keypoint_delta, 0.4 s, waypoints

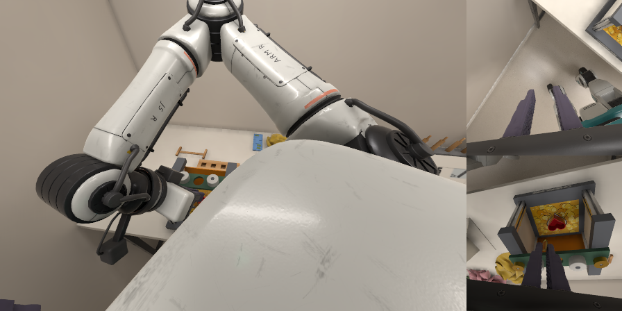R -97 369 210, 24 86 45, -89 0 46, 8. L -285 290 -25, 0 100 0, 80 0 60, 35. Base. Head -57 46. Camera 558, 0 72 69, 100 0 0

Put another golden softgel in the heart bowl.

R508573483473490534477490518 L500500500497500497504500503 B500500500 E500500
